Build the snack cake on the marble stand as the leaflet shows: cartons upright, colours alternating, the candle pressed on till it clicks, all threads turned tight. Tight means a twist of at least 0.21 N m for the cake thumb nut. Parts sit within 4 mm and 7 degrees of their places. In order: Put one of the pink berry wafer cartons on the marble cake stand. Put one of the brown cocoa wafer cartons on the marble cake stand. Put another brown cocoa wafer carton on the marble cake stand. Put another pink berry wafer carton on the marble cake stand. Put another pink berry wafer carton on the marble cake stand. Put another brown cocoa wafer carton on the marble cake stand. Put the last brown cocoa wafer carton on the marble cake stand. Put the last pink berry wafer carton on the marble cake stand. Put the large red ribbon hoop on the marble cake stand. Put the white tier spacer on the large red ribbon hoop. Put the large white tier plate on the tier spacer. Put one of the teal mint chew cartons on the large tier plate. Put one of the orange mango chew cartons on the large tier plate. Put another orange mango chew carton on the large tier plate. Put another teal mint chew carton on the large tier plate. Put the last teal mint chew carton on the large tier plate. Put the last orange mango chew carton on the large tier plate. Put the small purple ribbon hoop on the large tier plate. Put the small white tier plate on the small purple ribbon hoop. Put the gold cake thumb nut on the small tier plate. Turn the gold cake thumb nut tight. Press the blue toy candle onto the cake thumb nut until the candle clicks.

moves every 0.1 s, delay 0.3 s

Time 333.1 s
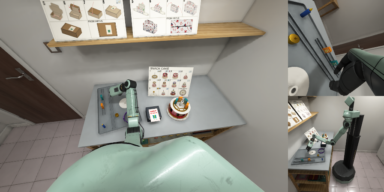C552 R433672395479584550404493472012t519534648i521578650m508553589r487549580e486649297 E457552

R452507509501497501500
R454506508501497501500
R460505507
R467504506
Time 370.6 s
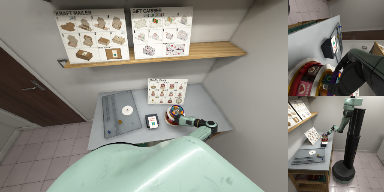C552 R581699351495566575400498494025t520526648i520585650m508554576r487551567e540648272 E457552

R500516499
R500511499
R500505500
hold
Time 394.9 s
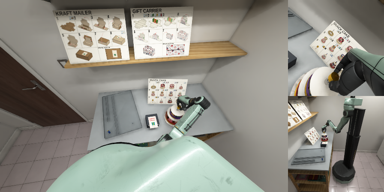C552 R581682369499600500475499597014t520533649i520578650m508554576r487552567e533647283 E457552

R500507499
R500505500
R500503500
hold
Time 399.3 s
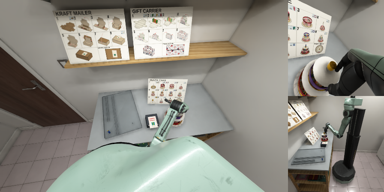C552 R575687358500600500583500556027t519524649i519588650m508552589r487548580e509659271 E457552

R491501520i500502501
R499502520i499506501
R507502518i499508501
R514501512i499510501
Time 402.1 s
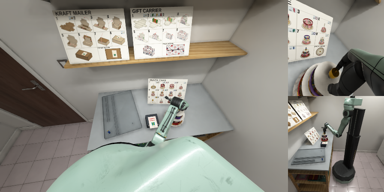C552 R578687364500600500583500556029t519525649i519594651m508552590r487548580e512658275 E457552

R486500496
R485500501i501496500
R483500508
R485501516i501495500
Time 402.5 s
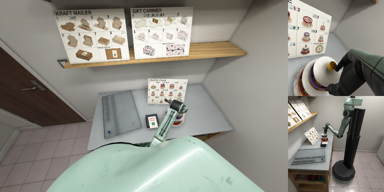C552 R576687358500600500583500556028t519524649i519591650m508552589r487548580e509660270 E457552

R489502522i501497500
R498502523i500504500
R507502519i499507501
R514501511i499508501
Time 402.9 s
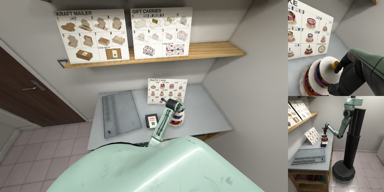C552 R570687362500600500584499555023t519524649i520581649m508552589r487548580e508660271 E457552

R518500504i498510501
R519500497i498510501
R519501490i497511501
R516501484i497506500
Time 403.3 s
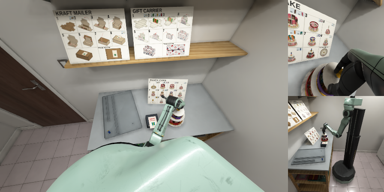C552 R572687368500600500583500556023t519525649i522581649m508552589r487548580e510658275 E457552

R509500481i498499499
R500499482i499497499
R493500486i500496500
R489501491i501496500
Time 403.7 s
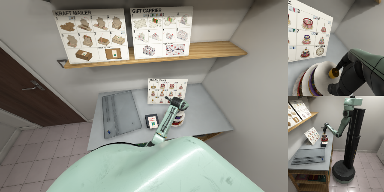C552 R578687364500600500583500556029t519525649i519594650m508552590r487548580e511658275 E457552

R486500496i501496500
R485500501
R484500508i501495500
R486501510i501495500
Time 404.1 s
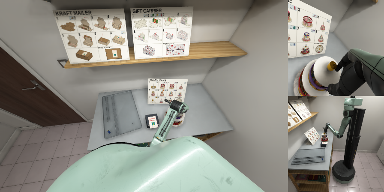C552 R576687358500600500583500556028t519524649i519591650m508552589r487548580e510660270 E457552

Ri501497500
R498502506
Ri500503501
Ri500505501
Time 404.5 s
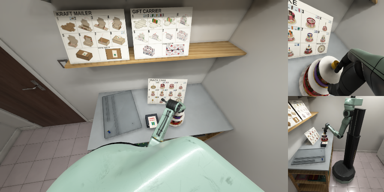C552 R570687360500600500584499555024t519524649i520584650m508552589r487548580e507660270 E457552

R501501504i499507501
R499502512i499508501
R500502518i499509501
R505502520i499512501
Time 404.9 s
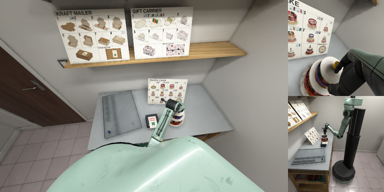C552 R570687361500600500583499555023t519525649i520582650m508552589r487548580e507660270 E457552

R511502515i498513501
R517502508i498515501
R520501499i497514501
R520501492i497510500
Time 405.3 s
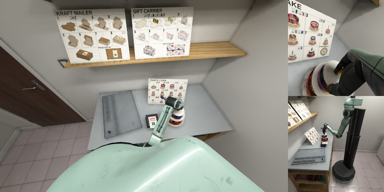C552 R570687367500600500583500556023t519525649i521582649m508552589r487548580e509659274 E457552

R516500486
R508499484i499496500
R501499485i501492500
R496500486i501492500
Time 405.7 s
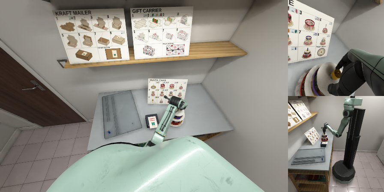C552 R577688366500600500583500556031t519525649i518597650m507552590r487548580e511657276 E457552

R492501488
R487500493i501495500
R484500499
R483500506i501495499
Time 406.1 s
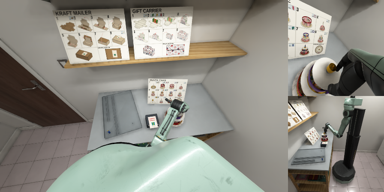C552 R577687359500600500583500556028t519524649i519591650m508552589r487548580e511659272 E457552

R485501513i501495499
R489501520
R497502521i500503501
R504502519i499506501
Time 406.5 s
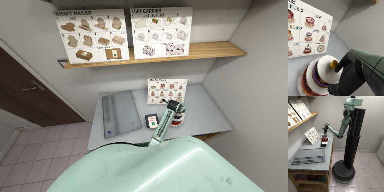C552 R571687360500600500584500555025t519524649i520585649m508552589r487548580e507660270 E457552

R511502514i499508501
R517501507i498510501
R519500499i498511502
R520500492i497512502
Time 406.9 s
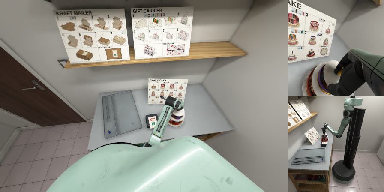C552 R570687367500600500583500556022t519525649i521580649m508552589r487548580e509659274 E457552

R521501487i497509501
R520501485
R518499494500500500500i500497499
R516500510i500495499
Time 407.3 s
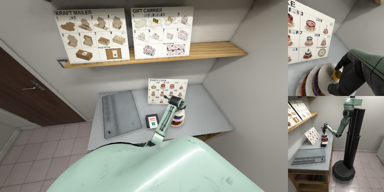C552 R577688366500600500583500556029t519525649i520594651m508552590r487548580e512657276 E457552

R510500520500499500500i500495500
R498500523i500497500
R486500517
R478499506501500499500t507508500
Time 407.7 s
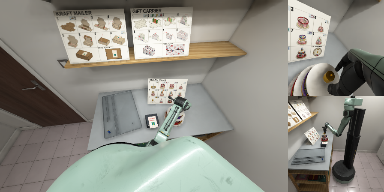C552 R585688367499600500583500556028t519524649i519590650m508552590r487548580e516656278 E457552

R479500493500499499500t505509499
R488500482t501503500
R502500478t499500500
R516500483t499498500
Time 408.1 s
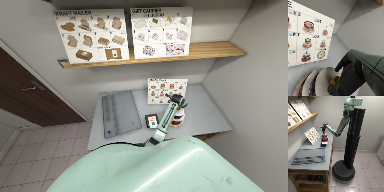C552 R578688371500600500582500557027t520524649i519589650m508552589r487548580e515655281 E457552

R523500492i500494499
R520499508
R510500519500499500500
R496500523
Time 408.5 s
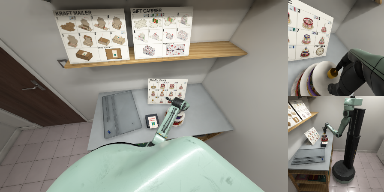C552 R581688364500600500581500558027t519525649i519590650m508552589r487548580e513658275 E457552

R485500517t502502500
R477499507501499500500t508507500
R479500493t506508500
R490501481t502503500
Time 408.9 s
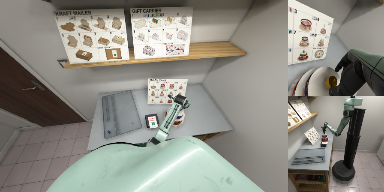C552 R583688371500600499581501559033t513518649i520588650m508552589r487548580e516655281 E457552

R503500478500500500500t499500500
R516500483500499500500i500499500
R522501492t499499500i499495500
R520499508i499496500
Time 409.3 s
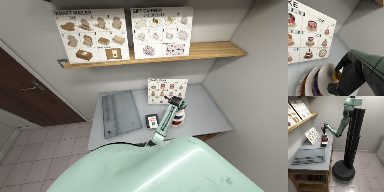C552 R577688367500600501580500560026t521526649i520591650m508552589r487548580e513657276 E457552

R510499520i500499500
R497500522
R484500517500499499500
R476499507t507507500
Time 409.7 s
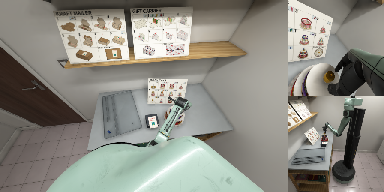C552 R585688368500600500580500560026t520525649i519588650m508552589r487548580e515656277 E457552

R480500493t506508500
R490500481500499500500t501502500
R503500477
R516500483t499499500
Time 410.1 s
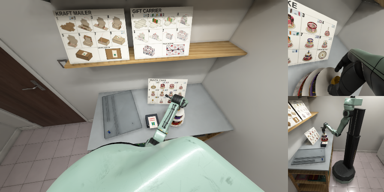C552 R578688372500600500579500561027t520524649i520588650m508552589r487548580e515655280 E457552

R523501493t499499500i499494499
R520500510500500501500
R510500520
R495500522500499500500
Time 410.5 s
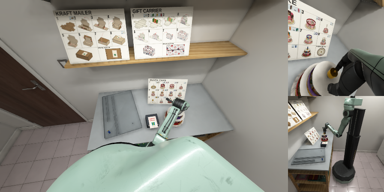C552 R581688364500600500578500562026t520525649i520589650m507552590r487548580e513658275 E457552

R488499518
R492498511t507507499i500500501
R498499505t507510499
Rt505510499
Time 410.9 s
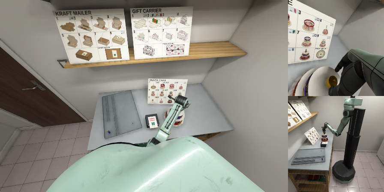C552 R583688371499600499578501563033t513518649i520588650m508552589r487548580e517655280 E457552

Rt502510499i500499499
R497500498
R486500494t499510499
R483499488500499499500
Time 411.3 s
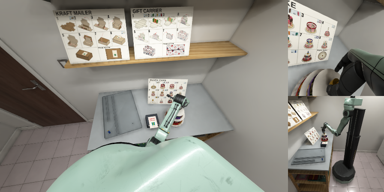C552 R582688373499600500578501563030t522521649i520588651m508552589r487548580e517654281 E457552

R490499481t498500500
R503500479t498495501
R517501484
R522501494499499501500i499494500
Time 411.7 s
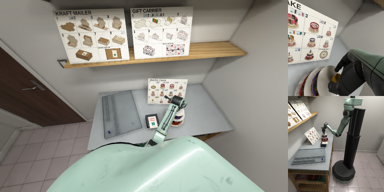C552 R577688369500600500577500564020t521530648i520587650m508552590r487548580e513656278 E457552

R519500510
R509500520t500499500i500499500
R494500523
R483499516501499499500
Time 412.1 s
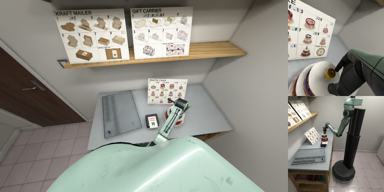C552 R583688365500600500577500564026t520525649i520588650m508552589r487548580e514657276 E457552

R477499505t506507500
R481500491t505508499
R491500480t501502500
R504500478500499501500
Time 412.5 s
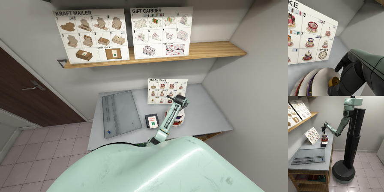C552 R580688372500600500576500565029t518521649i520588650m508552589r487548580e516655280 E457552

R517500485t499499500
R523501495
R519500510i499496500
R509500519i499499500
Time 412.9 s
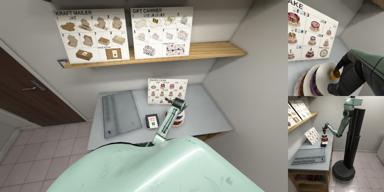C552 R579688365500600500575500566028t520525649i520592650m507552590r487548580e513658274 E457552

R494499522500499499500
R482499516
R477499505t506506500
R481500492t505508500
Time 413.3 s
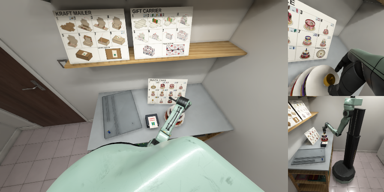C552 R585688369499600499575501566030t515521649i519588650m508552589r487548580e517655279 E457552

R491501480500499500500t501502500
R504500478
R517500485500499501500t499499500i500499500
R523501495i500494499
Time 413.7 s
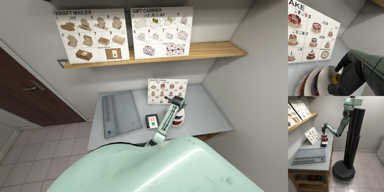C552 R577688369501600500574500567025t520526649i519588650m508552589r487548580e514656277 E457552

R519500511
R509499520
R494499522
R482499515500499499500t502502500
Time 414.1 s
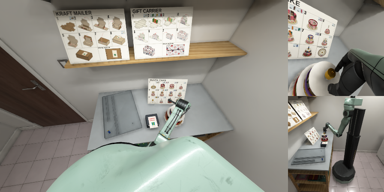C552 R584688366500600500573500568026t519525649i520588650m508552589r487548580e515657275 E457552

R476499504t508507500
R480500492501500500500t507508500
R492501480t502502500
R505500478500499500500t499500500
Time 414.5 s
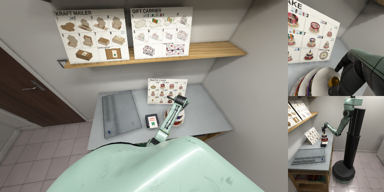C552 R580688372500600499573500569029t517521649i520588650m508552589r487548580e516655280 E457552

R518500485i500499500
R519501494t499499500
R507500506i500497500
R497499512
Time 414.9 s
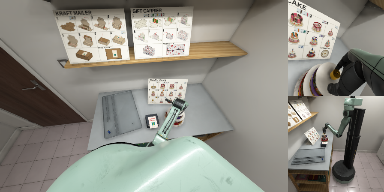C552 R579688365501600500572499569028t520525649i520592650m508552590r487548580e513658274 E457552

R494500510i500499500
R497499505500500500500
R499499502
hold
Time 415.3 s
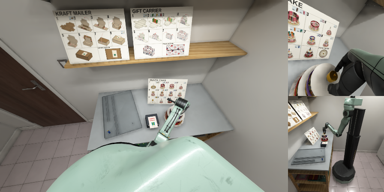C552 R581688367500600500572500569026t520525649i520588650m508552589r487548580e515657276 E457552

hold
hold
Rt500503500i500498500
Rt500505500i500496500
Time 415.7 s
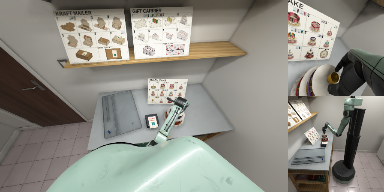C552 R581688369500600500572500569026t520525649i520588650m508552589r487548580e515656277 E457552

Rt500505500
Rt500505500i500496500
Rt500504500i500496500
Rt500499500i500496500
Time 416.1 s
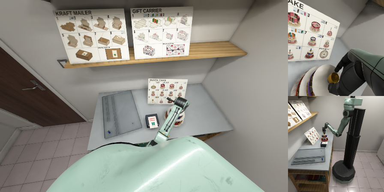C552 R581688369500600500572500569022t520528649i520586650m508552589r487548580e515656277 E457552

Ri500495500
Ri500495500
Ri500495500
Ri501495500
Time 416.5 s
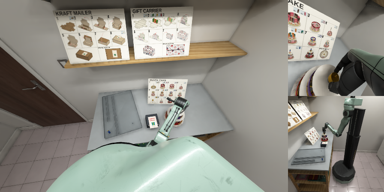C552 R581688368500600500572500569018t520530649i520581650m508552589r487548580e515656277 E457552

Rt500510498i501492498m500500499r500500499
Rt501520495i502483494m500500496r500500497
Rt502528492i504475490r500500496
Rm500500496r500500496
Ri505475491m500500496r500500497
Ri504475491r500500497
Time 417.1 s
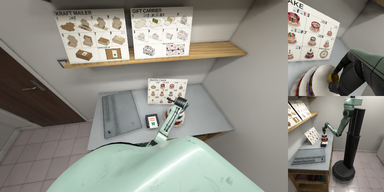C552 R581688369500600500572500569015t519531648i521577650m508552588r487548578e515656277 E457552

Rt503526492m500500496r500500497
Rm501500496r500501497
Rr500501497
R500499499500503500500m500500497r500501497
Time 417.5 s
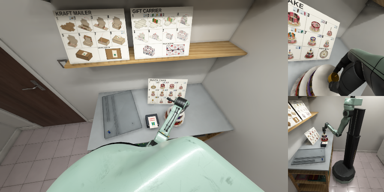C552 R581688368500600500572500569014t519532648i522576650m508552583r487548574e515656277 E457552

R500499499500510500500
R500499499500516500500m500501498r500501498
R500499499500518500500
R500499498500519500500
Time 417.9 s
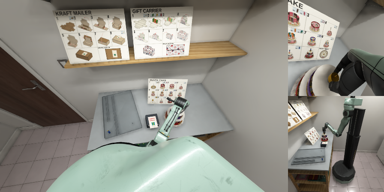C552 R581688368500600500573500568014t519532648i521576650m509552579r487549570e515656277 E457552

R501499498500518500500t506526492m500501499r500502499
R501499498499518500500
R500499498499518500500
R500499499500518499500
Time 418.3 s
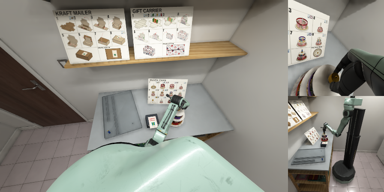C552 R581688368500600501589500546013t516532648i521576650m509553577r487550568e514656279 E457552

R500499499500518500500
R500499499499519500500t509526492
R499499499499519500500
R499499499499515500500
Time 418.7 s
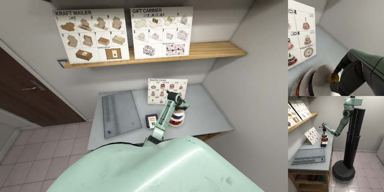C552 R581688368500600501598500521014t516532648i521575650m508554576r487552567e513654283 E457552

hold
hold
R499499499500508500500t511526492i504477492
R499499499500515500500
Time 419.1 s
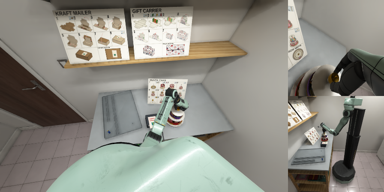C552 R581688368500600500600500495014t515532648i521575649m508554576r487552567e514651289 E457552

R499499500500511500500
hold
Rt513526492
R500499500500501501500
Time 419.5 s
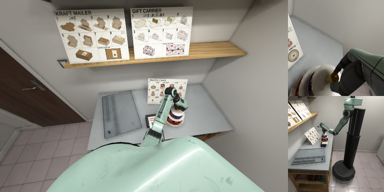C552 R581688368501600500599499483013t515532648i522575650m508554576r487552567e514650293 E457552

hold
R499499500500502500500
R499499500500509500500t514526492
R499499500500514501500
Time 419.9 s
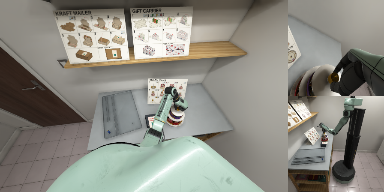C552 R581688368500600500598500480013t515533648i522575650m508554576r487552567e515649293 E457552

R499499500500511500500
Rt515526492
hold
R500499501500501501500
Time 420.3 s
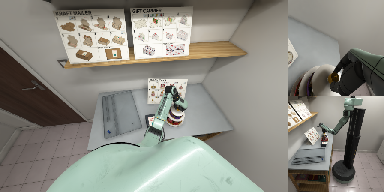C552 R581688368500600500595500470013t515533648i522576650m508554576r487552567e515648296 E457552

hold
R500499501500502500500
R499499501500509500500t516527492i502478492
R499499501500515501500
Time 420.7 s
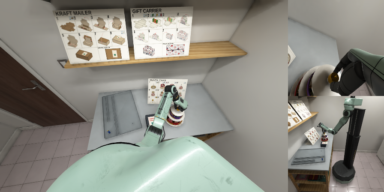C552 R581688368501600500594500467013t515533648i522575650m508554576r487552567e516647297 E457552

R500499501500511501500
hold
Rt516527491
hold
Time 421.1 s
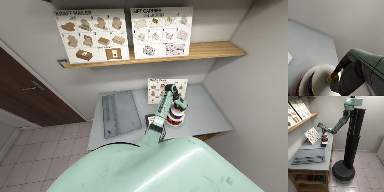C552 R581688368500600500590500457013t516532648i521576650m508554576r487552567e517645300 E457552

Rt513521494i502483495
Rt504507499i500494499
Rt499500500i500501500
Rt500499500
